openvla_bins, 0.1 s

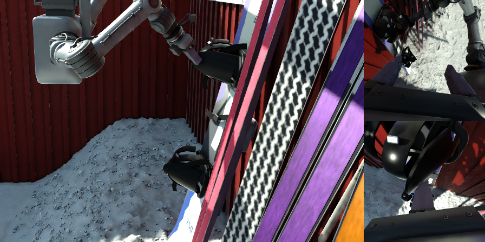R 55 -225 1655, 58 57 58, 55 25 -80, 0. L -119 -579 1895, 13 91 -40, -95 0 -30, 94. Camera 1790, 3 -96 -28

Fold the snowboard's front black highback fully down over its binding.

129 125 136 128 128 128 0 128 128 128 128 128 128 255
